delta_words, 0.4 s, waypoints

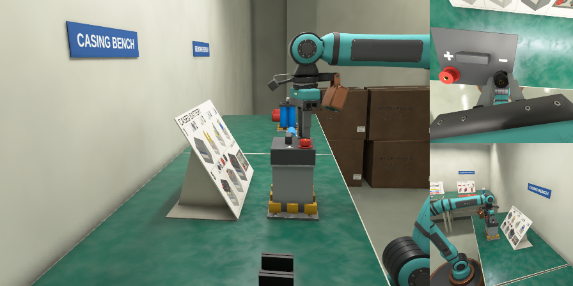R 239 207 1020, 0 100 0, -11 0 99, 27. Camera 403, -1 22 98, 100 4 0

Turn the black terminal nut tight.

R right 0 tipaway 0 open 10
